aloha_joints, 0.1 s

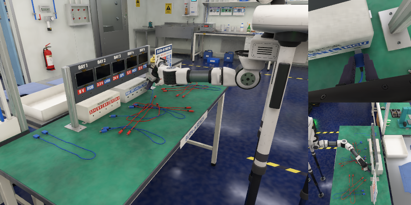R joints -11 84 90 73 -59 -72 -63, 911 -274 46, 49 -4 -87, -6 -100 2, 19. Torso joints 612. Base. Camera 165 1074 587, 42 -82 -39, -89 -46 -1
[-0.196, 1.466, 1.572, 1.267, -1.022, -1.263, -1.094, 0.17, 0.612, 0.000, 0.000, 0.000]

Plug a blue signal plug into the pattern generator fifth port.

[-0.180, 1.464, 1.566, 1.228, -1.025, -1.252, -1.072, 0.09, 0.612, 0.000, 0.000, 0.000]
